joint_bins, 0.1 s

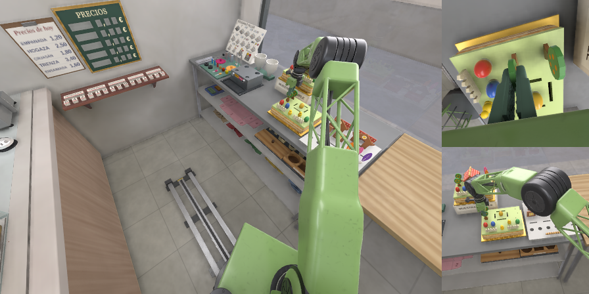R joints -15 61 57 0 61 -49, 1079 273 96, 0 0 -100, 90 -44 0, 5. Torso joints 664. Camera 6 230 761, 54 29 -79, 47 -88 0

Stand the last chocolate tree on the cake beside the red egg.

128 128 129 128 127 128 9 128
